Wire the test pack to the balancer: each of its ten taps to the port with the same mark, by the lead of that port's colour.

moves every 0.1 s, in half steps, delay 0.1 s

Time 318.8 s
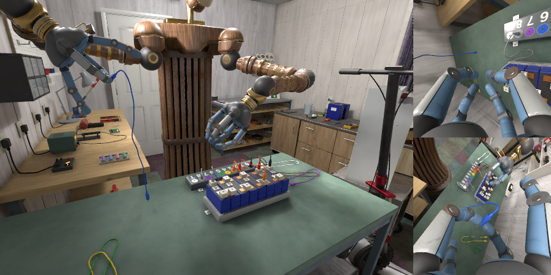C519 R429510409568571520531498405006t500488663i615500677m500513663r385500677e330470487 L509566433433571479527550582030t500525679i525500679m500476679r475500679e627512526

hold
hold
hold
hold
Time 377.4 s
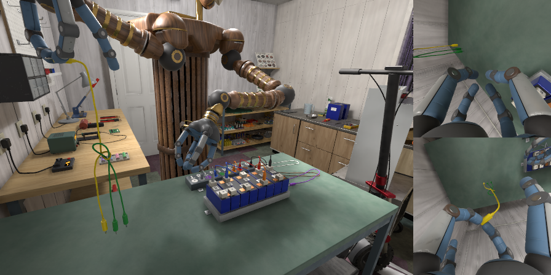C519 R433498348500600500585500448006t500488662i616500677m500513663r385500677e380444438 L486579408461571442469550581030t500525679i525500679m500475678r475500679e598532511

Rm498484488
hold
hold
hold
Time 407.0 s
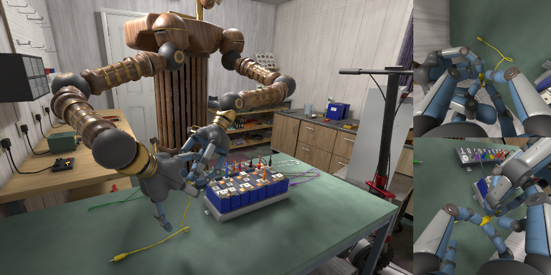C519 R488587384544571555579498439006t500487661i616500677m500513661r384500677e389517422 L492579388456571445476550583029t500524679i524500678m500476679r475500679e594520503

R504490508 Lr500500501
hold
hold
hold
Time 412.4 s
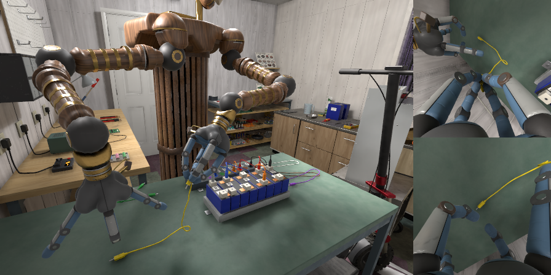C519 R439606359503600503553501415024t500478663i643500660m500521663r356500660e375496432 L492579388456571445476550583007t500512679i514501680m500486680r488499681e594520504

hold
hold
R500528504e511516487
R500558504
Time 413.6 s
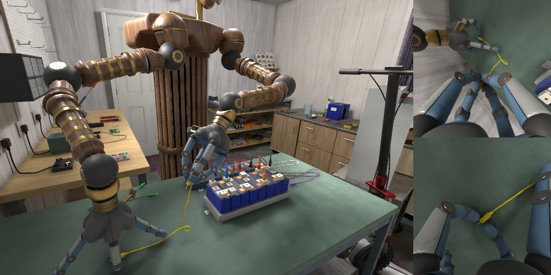C519 R438630359499600500552500415024t500478663i643500660m500521663r356500660e379509430 L492579388456571445476550583007t500512679i514501680m500486680r488499681e594520504

R500506502
hold
R500500504
Rm500501500
Rt500503500i503500497m500497500r498500498
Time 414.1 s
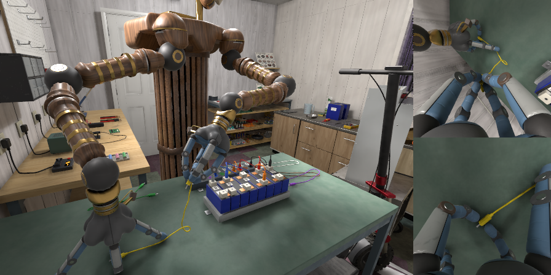C519 R438632359499600500552500415023t500479663i643500660m500521663r356500660e379511430 L492579388456571445476550583007t500512679i514501680m500486680r488499681e594520503

R500498502500498500500t500505500m500495500
hold
Rt500505500i503500497m500495500
R498498504t500505500m500495500
Rt500505500m500495500
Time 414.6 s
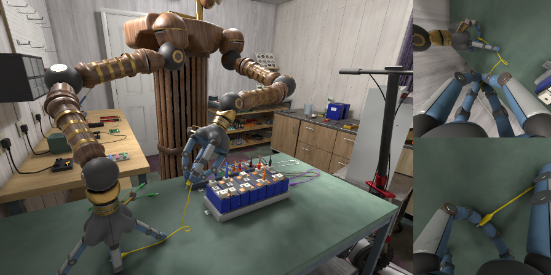C519 R438632358499600500553500415013t500484663i642500661m500516663r358500661e379511430 L492579388456571445476550583007t500512679i514501680m500486680r488499681e594520503

Rt500500499m500499500
Rt500503497i502500498m500494495r498500498
Rt500507493i499500501m500488490r502500502
Rt500510492i495500504m500485488r506500505
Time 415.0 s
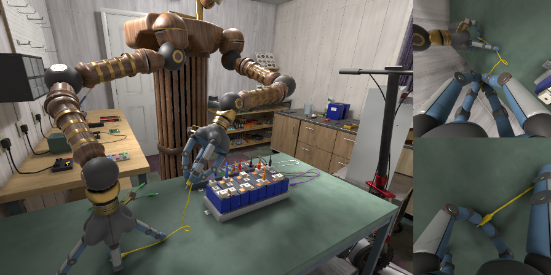C519 R437632359500600500553500415009t500486663i642500662m500514663r358500661e379510430 L492579388456571445476550583007t500512679i514501680m500486680r488499681e594520503

Rt500509493i492500506m500487490r508500506
Ri491500507m500486490r509500506
Rr508500506
Ri492500506r508500506
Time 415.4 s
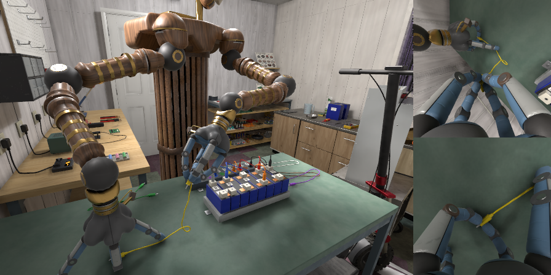C519 R437631359500600500553500415006t500487661i638500665m500513661r364500666e379510430 L492579388456571445476550583007t500512679i514501680m500486680r488499681e594520503

R500496502r508500505 L500498504
R500476502t500509494i493500505r506500504 L504492510
R502452504e494472498 L511486514
R506428510r505500503e490458500 L515480519
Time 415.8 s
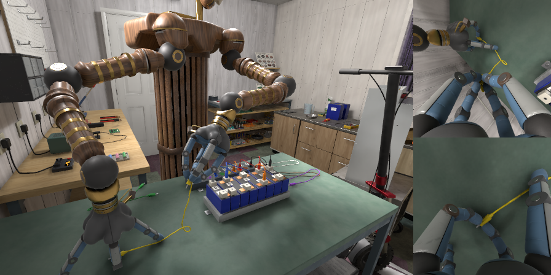C519 R437629358500600500553500415006t500487661i632500669m500513661r371500671e378509430 L492579389456571445476550583007t500512679i514501680m500486680r488499681e595520504

R511410516e488450503 L519474523
R519398523e488440503 L523472527
R527390529i499500500r504500502e490434502 L525472529
R529384531e490436506 L527468529t500483491i477499486m500524486r524501484e529486517
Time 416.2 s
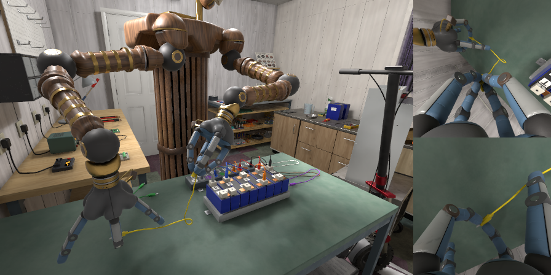C519 R440611361499600499553500415006t500487662i629500671m500513661r375500673e375497432 L496574393456571445476550583007t500512679i514501680m500486680r488499681e601518507

R529384531i498500501r503500501e492436508 L527464531e529478517
R530384533i495500503r503500501e494436508 L525468529m500524485
R530386533i494500504r503500501e502438504 L523474527500500500500t500484491i478500487m500523486r523501485
R527392529i495500503r504500502e502440506 L519476523
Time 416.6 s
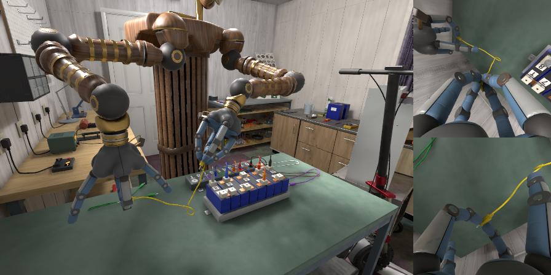C519 R446586368499600499553499415006t500487662i627500672m500513661r379500675e372481434 L502567399456571445476550583006t500512680i514500680m500486680r488498681e608515512

R525404527r505500502e504446506 L515480519
R519424521i500500499 L513482515
R513448515 L509488514
R506474510i499500500 L504492508
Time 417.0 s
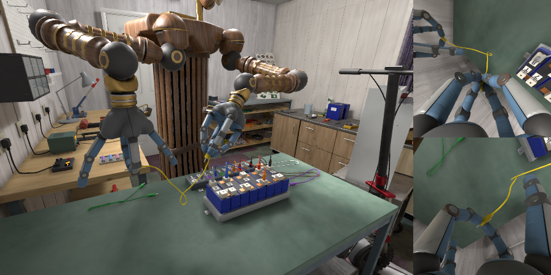C519 R452565373499600499553500415006t500487662i622500675m500513661r384500677e372469437 L506563403456570445476550583006t500512680i515500680m500486680r488498681e612513515

Ri495500502
hold
hold
R500496504i497500501
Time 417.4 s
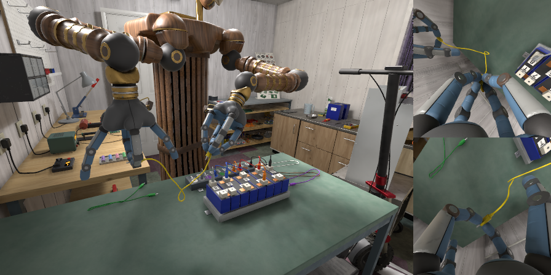C519 R452562374499600500553500415006t500487662i619500676m500513661r385500677e372467437 L506562404456571445476550583006t500512680i515500680m500486680r488498681e613513515

B499500499
B494501489
B486504473
B479506459
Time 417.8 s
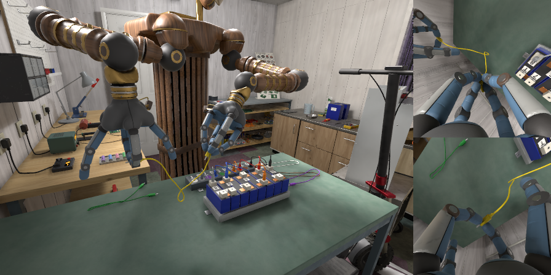C519 R450562375499600500552500415006t500487662i616500677m500513661r385500677e370467439 L504562404455571445477550584006t500512680i515500680m500486680r488498681e612513514

B477506457
B481505466
B491503484
hold
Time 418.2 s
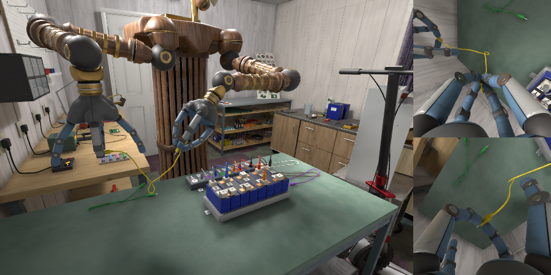C519 R421562390500600500541500409006t500487662i616500677m500513661r385500677e351467462 L478561412449571451487550585006t500512680i515500680m500486680r488498681e600513507

Lt500482489i475499484m500526484r526502483
Lt500484491i478500487m500523486r523502485
hold
hold
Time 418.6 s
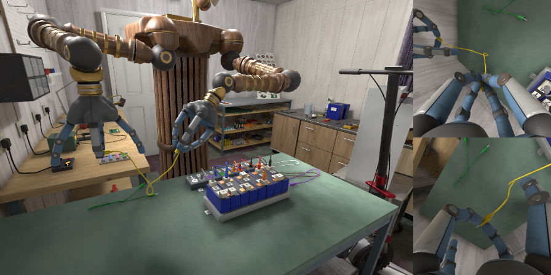C519 R423562388499600500541500409006t500487662i616500677m500513661r385500677e351467462 L481563410449571451487550586006t500512680i514500680m500486680r488498681e600513507

hold
hold
hold
hold
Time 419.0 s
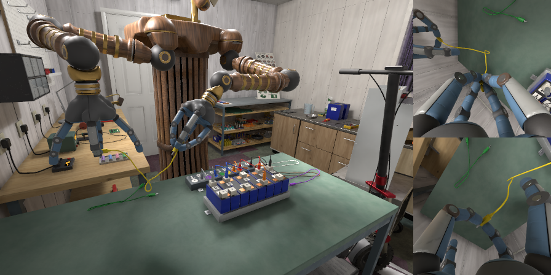C519 R421562390500600500541500409006t500487662i616500677m500513661r385500677e350467463 L478562412449571451488550586006t500512680i515501680m500486680r488498681e600513507

hold
hold
hold
R498496506 L498496506
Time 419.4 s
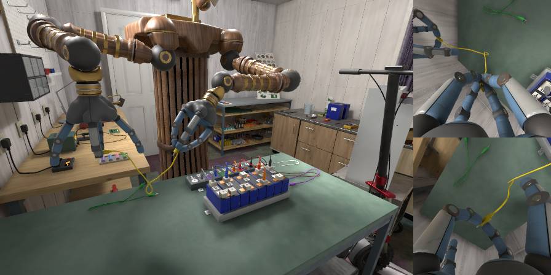C519 R422562389499600500541500409006t500487662i616500677m500513661r385500677e351467462 L479562411449571451487550586006t500512680i515501680m500486680r488498681e600513507

hold
hold
R514494505504498498500 L518498509508492500500
R529488513508494494500 L537498518518484499500
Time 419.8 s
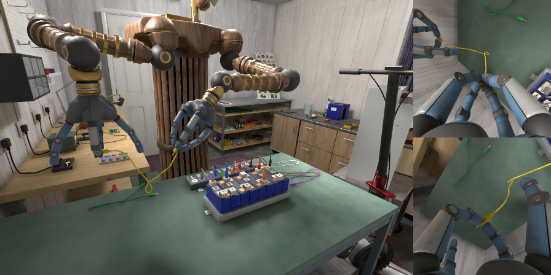C519 R422562389499600500541500409006t500487662i616500677m500513661r385500677e351467463 L479562412449571451487550586006t500512680i515501680m500486680r488498681e600513507

R543480518510490492500 L557498527530476501500e518480507
R557476523512488489500 L574498535538468500500t500482489i475499484m500526484r526502483e522472509
R569472527515486485500 L588498538542460496500t500481488i473499482m500529482r529502481e525468511
R578470530519484483500 L596498542546454494500t500479486i470499480m500531479r531502478e520468509
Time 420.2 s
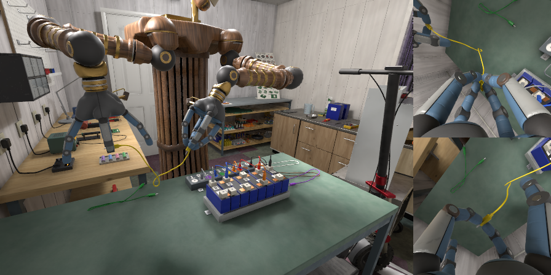C519 R431558393505600507547504412006t500487662i616500677m500513661r385500677e353468459 L491562417457580458471532590006t500512680i514501680m500486680r488498681e605509510

R582468530519484481500 L598498543546450492500e520464509
R583468530519484481500 L598500543544448490500e518458507
R583468530519484479500 L592502542541446486500t500479487
R584468532519484479500e532532452 L588506538537446484500
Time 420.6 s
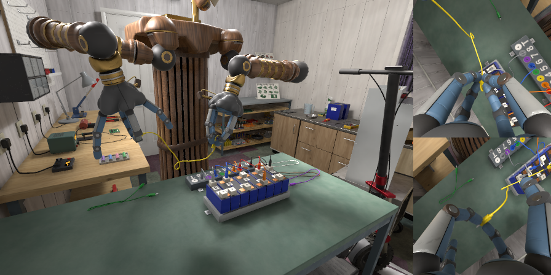C519 R449552400516596523559509419006t500487662i616500677m500513661r385500677e358472451 L513563427473593474439505579006t500512679i514500680m500486680r488498680e611502514

R582468532517484477500e534530454 L586518538533446482500
R584468532517484477500e532536456 L588532538529448481500
R584468532517486477500e534538456 L576548535525452481500
R584468532517486475500e534544458 L559560525521460483500
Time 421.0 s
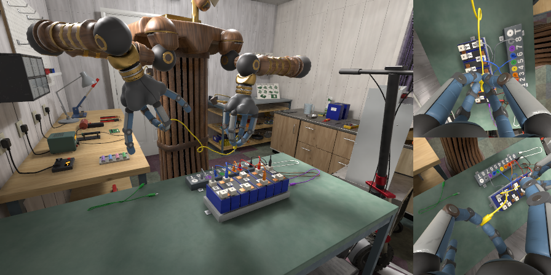C519 R468545407527588538570510429006t500487662i616500677m500513661r385500677e364478442 L533568436491599491413496549006t500512679i514500680m500486680r488498680e614497515

R580470530515486475500e536544460 L533564516514476489500
R574472531515488477500e534542464 L510556508
R563476527513492481500e533538468 L502534506500500498500t500481489i474500483m500528482r528502481
R549480522509494484500e529532475 Lt500484490i477500485m500525485r525502484
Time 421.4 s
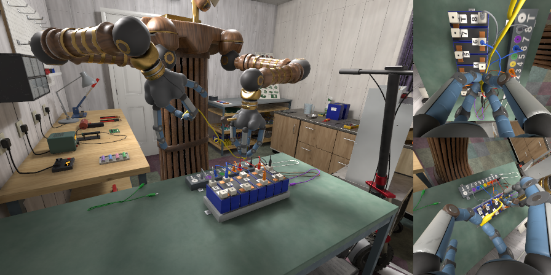C519 R486538414536577552578506438006t500487662i616500677m500513661r385500677e371486434 L541581440499600501405499530006t500512679i514500680m500486680r488498680e613501515

R535486516505494488500 Lt500485491i478500487m500523486r523502485
R523490511504496492500
R512494507 Lt500484491
hold
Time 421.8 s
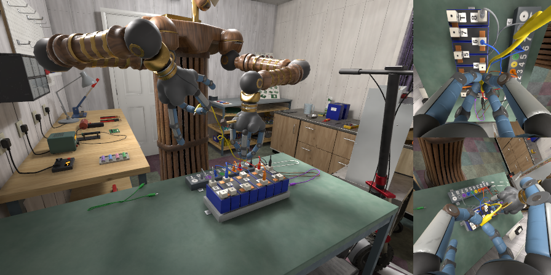C519 R494535418540571558581502442006t500487662i616500677m500513661r385500677e376491430 L541582440500600500405500531006t500512680i514501680m500486680r488499681e613501515

hold
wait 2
L500498502
R498500504 L498498502
hold
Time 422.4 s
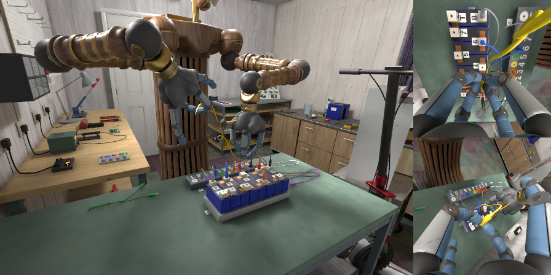C519 R495534418540571558581502441006t500487662i616500677m500513661r385500677e376491430 L541582440500600500405500531007t500512680i514501680m500486680r488499681e613501515

hold
hold
L500512504
L500528504
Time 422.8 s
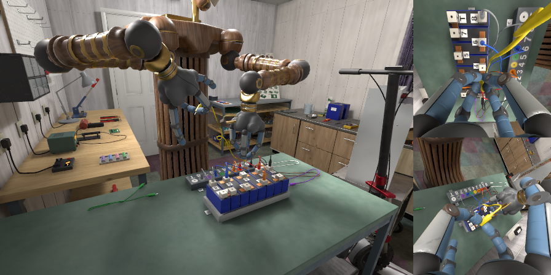C519 R494535418541571558581502441006t500487662i616500677m500513661r385500677e376491430 L541583439500600500405500531007t500512680i514501680m500486680r488499681e613501515

L500534504
L502532502498500498500
L502528502e494508496
L500522504
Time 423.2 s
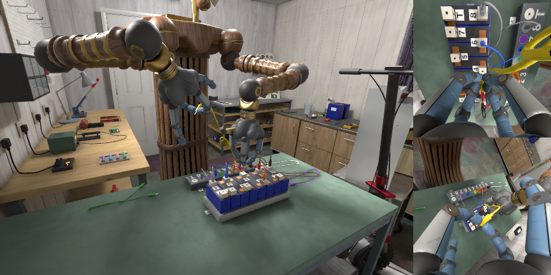C519 R495535418540571558581502441006t500487662i616500677m500513661r385500677e376491430 L541590439500600500405500531007t500512680i514501680m500486680r488499681e612506515

L500514504
L500510504
L500510504
L500508504
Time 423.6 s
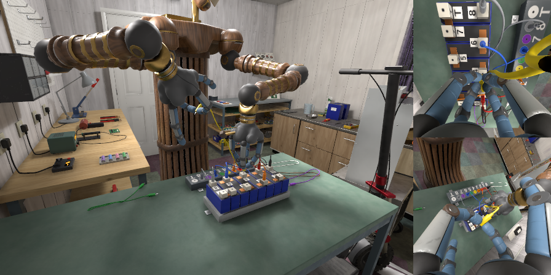C519 R494535418540571558581502441006t500487662i616500677m500513661r385500677e376491430 L541594439501600500405501531006t500512680i514501680m500486680r488499680e612507515

L500508504t500482489i475499484m500526484r526501483
Lt500480488i473499482m500528482r529501481
Lt500479486i470499480m500531479r531501478
hold
Lt500479487
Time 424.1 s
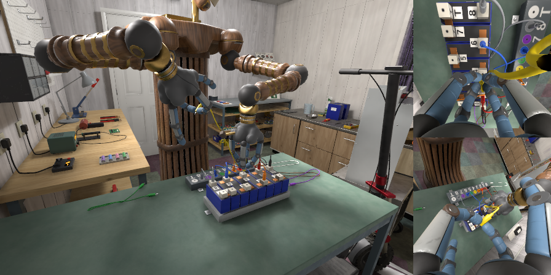C519 R494535418540571558581502441006t500487662i616500677m500513661r385500677e376491430 L541594439501600499405501531006t500512679i514501679m500486680r488499680e612507515

L500500504
L500494504
L502496504
L504500504t500484491i478499486m500524486r524501485
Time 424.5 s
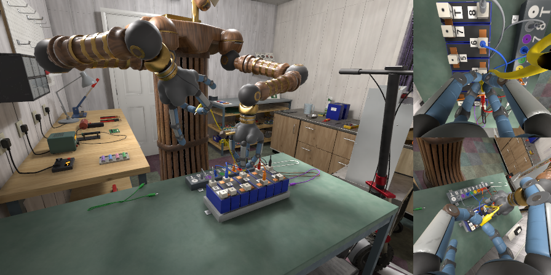C519 R495535418540571558581502441006t500487662i616500677m500513661r385500677e376491430 L541593439501600500405501531006t500512679i514501680m500486680r488499680e612507515

L504506504i478499487m500523486r523501485
L502508504
R500498504 Lt500482490i476499485m500526484r526501483
Lt500481488i473499482m500528481r529501480
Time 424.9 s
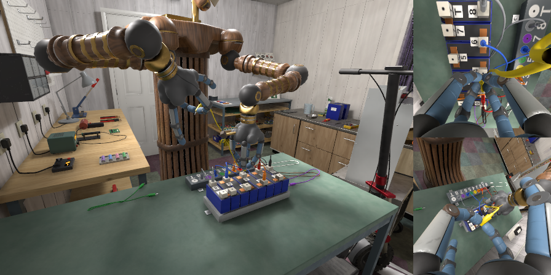C519 R494535418540571558581502441006t500487662i616500677m500513661r385500677e376491430 L542594440500600499405501531006t500512679i514501680m500486680r488499680e612507516

Lt500479486i471499480m500531479r531501478
hold
Lt500479487
L500502504
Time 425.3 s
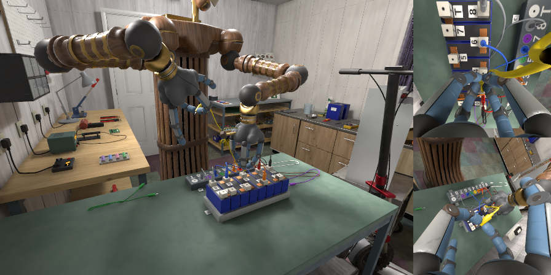C519 R494535418540571558581502441006t500487662i616500677m500513661r385500677e376491430 L542594439500600499405501531006t500512679i514500679m500486680r488499680e612507516

L500496504
L498494504
L494494504t500481488i474499483m500527482r528501481
L492498502t500484491i479499487m500523486r523501485
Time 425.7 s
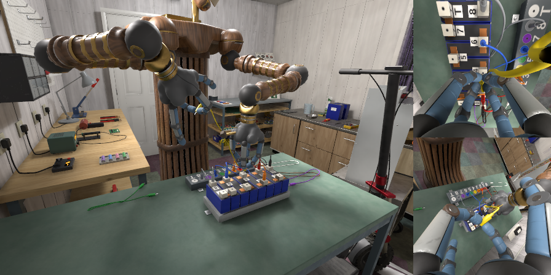C519 R495535418540571558581502441006t500487662i616500677m500513661r385500677e376491430 L542593440500600500405501531006t500512679i514501679m500486680r488499680e612507516

L496504502
L498508504
L500508504
Lt500482490i476499485m500526484r526501483
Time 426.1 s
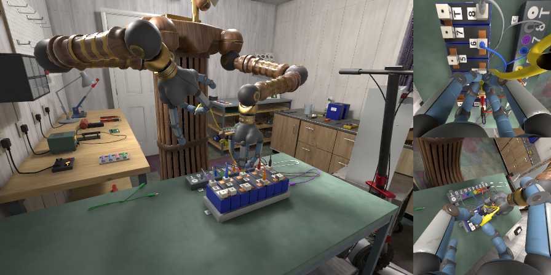C519 R494535418540571558581502441006t500487662i616500677m500513661r385500677e376491430 L541594440501600500405501531006t500512680i514501679m500486680r488499680e611508515

Lt500480488i473499483m500528482r528501481
L500508502t500479486i471499480m500531479r531501478
hold
Lt500479487m500531480
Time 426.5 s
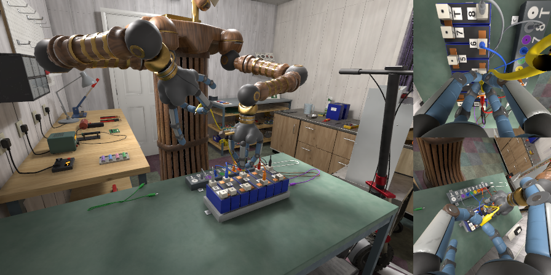C519 R494535418540571558581502441006t500487662i616500677m500513661r385500677e376491430 L541594440501600499405501531006t500512679i514501679m500486680r488499680e611508515

L500502504
L500496504e498492496
L502494502
L502494500t500481488i474499483m500527482r528501481
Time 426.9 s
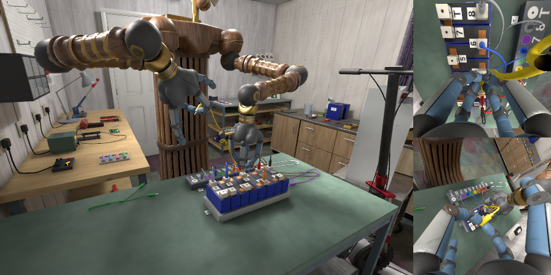C519 R495535418540571558581502441006t500487662i616500677m500513661r385500677e376491430 L541594440501600500405501531006t500512679i514501679m500486680r488499680e611507515

L504500500t500484491i478499487m500523486r523501485
L502504502
L500508504
L500508504
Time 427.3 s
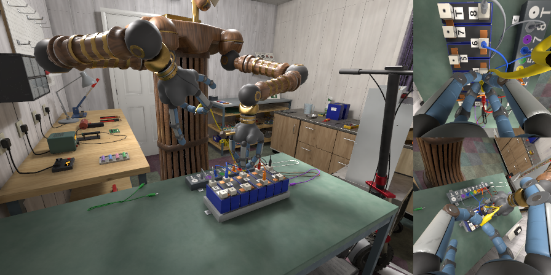C519 R494535418540571558581502441006t500487662i616500677m500513661r385500677e376491430 L541594439500600500405501531006t500512680i514501680m500486680r488499680e611507515

Lt500482490i476499485m500526484r526501483
Lt500480488i473499483m500528482r529501481
Lt500479486i471499480m500531479r531501478
hold
hold
